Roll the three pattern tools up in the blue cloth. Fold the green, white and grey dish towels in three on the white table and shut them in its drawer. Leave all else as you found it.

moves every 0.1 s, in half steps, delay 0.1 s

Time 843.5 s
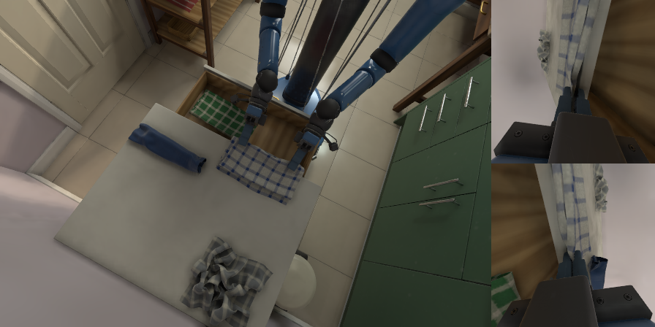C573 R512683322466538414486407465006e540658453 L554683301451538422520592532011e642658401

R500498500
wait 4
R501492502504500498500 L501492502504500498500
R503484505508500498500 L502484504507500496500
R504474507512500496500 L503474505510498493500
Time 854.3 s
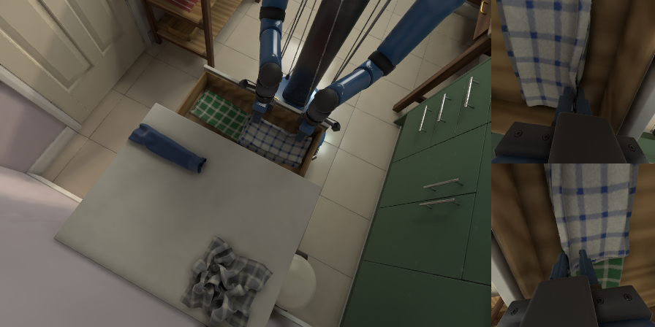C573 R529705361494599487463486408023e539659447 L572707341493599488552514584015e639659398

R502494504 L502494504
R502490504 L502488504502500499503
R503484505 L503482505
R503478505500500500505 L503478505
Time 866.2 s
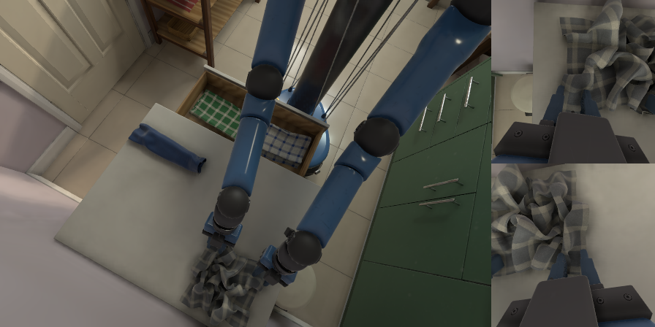C573 R492683239480586453409501540026e523625343 L526683217469586460421500561032e590620304

hold
L502510499500500500500
hold
hold
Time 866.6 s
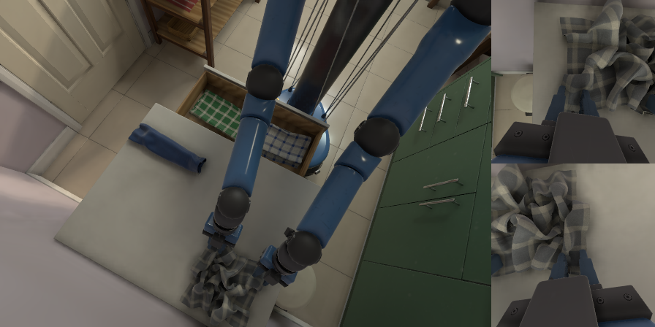C573 R492683239480586454408500540024e523625343 L526683217469586460421500561028e590620304

R496510502502500499497 L501510502502500499496
hold
L500512500
hold
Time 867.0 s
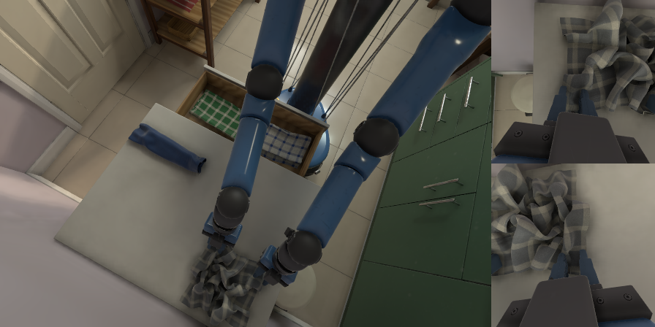C573 R492683239481586454408501540024e522625343 L526683217469586460421500561024e590621304

R498512501501500502500
L501510502
R498512501503500501497 L501510502502500499495
hold
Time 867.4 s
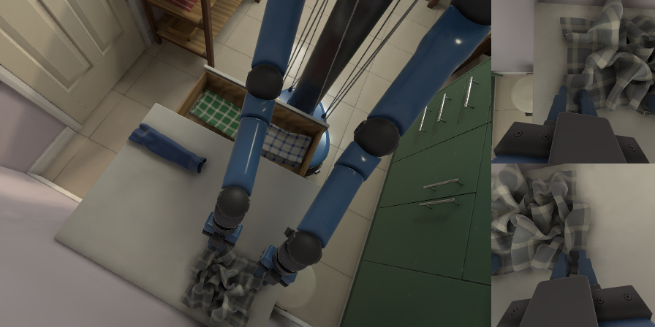C573 R492683239480586453408501540021e523625343 L526683217469586460421500561024e590621304

R496510502 L500512500
hold
hold
hold
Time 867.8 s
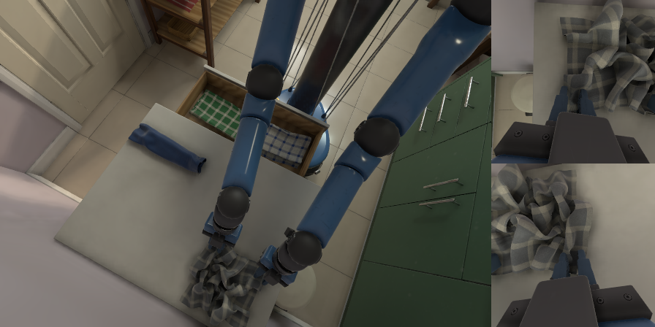C573 R492683239480586454408501540018e523625343 L526683217469586460421500561020e590620304

R498512501503500501495 L501512502502500499496
hold
L500510500
R496512502
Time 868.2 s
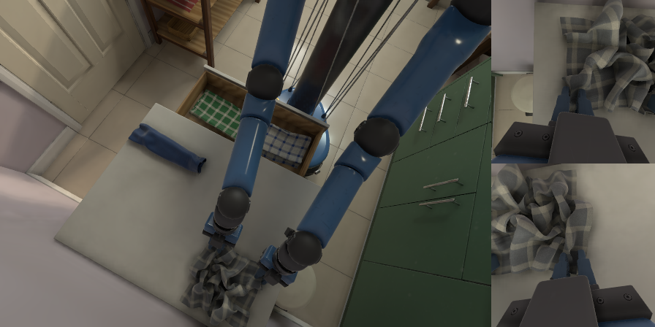C573 R492683239480586454408500540016e523624342 L526683217469586460421500561016e590620304

hold
L499512503
R496510502500502500496 L499512503500500500496
hold
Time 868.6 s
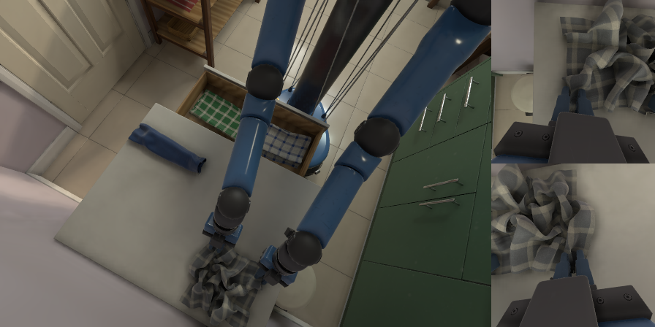C573 R492683239480586454408500540014e523624342 L526683217469586460421500561016e590620304

R496512502503500501500 L501512502502500499496
hold
R498512501503500501497 L500510500502500499496
hold
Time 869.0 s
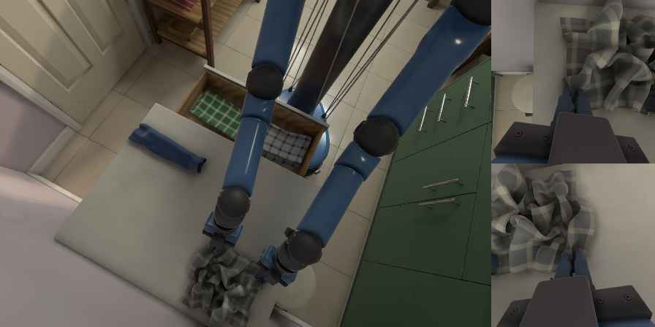C573 R492683239480586454409500541011e523625343 L526683217469586460421500561012e590621304

L500512500
hold
hold
hold
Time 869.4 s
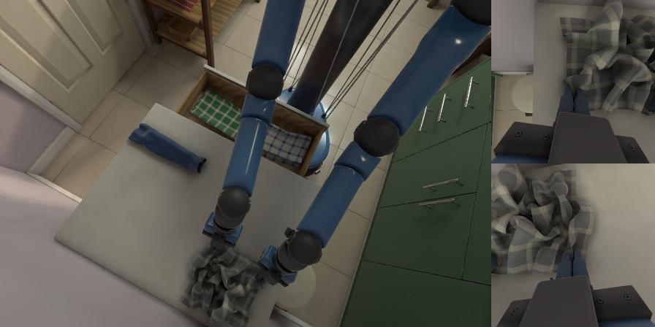C573 R492683239479586454409500541007e523625342 L526683217469586460421500561008e590621304

R496512502502500499497 L501512502502500499497
hold
R496514502 L500512500502500499504
R496514502501500502506
